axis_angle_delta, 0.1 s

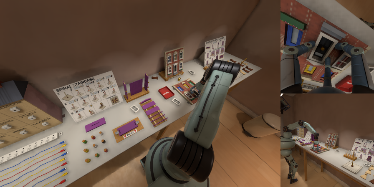R 275 -581 32, 0 0 -100, 4 100 0, 55, tips 0 -44 146, 27 16 146, -26 17 146. Base. Camera 35 173 745, 55 -31 -78, -49 -87 0

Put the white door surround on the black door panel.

position: 0.0 0.0 -0.1; gripper: 5.6; thumb: 0.0 -0.1 0.0; index: 0.1 0.0 0.0; middle: -0.1 0.0 0.0
base: 0.0 0.0 0.0
